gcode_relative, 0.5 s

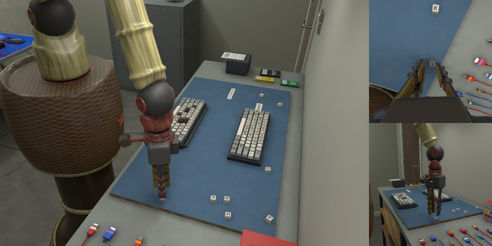R 410 -327 59, 0 2 -100, 19 -98 -2, 28. Base. Camera 531 -876 657, -9 82 -57, 99 11 0

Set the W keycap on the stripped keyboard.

G91 G1 X-0.6 Y-2.7 Z-6.0 A-0.1 B0.0 C-2.7 S28.0
